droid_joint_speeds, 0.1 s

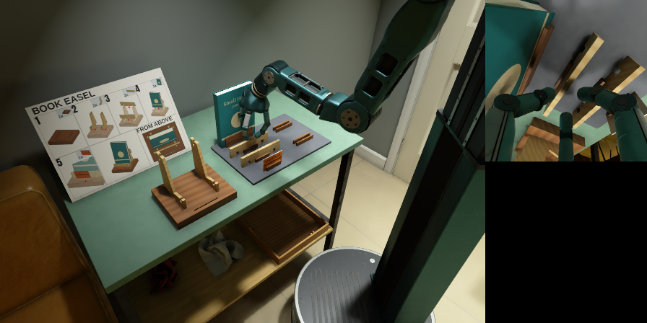R joints 37 10 94 2 -63 -164, 447 -234 881, 15 14 -98, -66 75 0, 34, tips 0 -25 153, 22 13 152, -22 13 152. Torso joints 772. Base. Camera 376 700 1526, 8 -77 -63, -100 -8 -3

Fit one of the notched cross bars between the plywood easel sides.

[-0.03, 0.02, -0.35, -0.02, 0.33, 0.02, 0.79, 0.000, 0.034, 0.002, -0.021, -0.010, -0.003, 0.017, -0.013, 0.000, 0.000, 0.000, 0.000, 0.00]
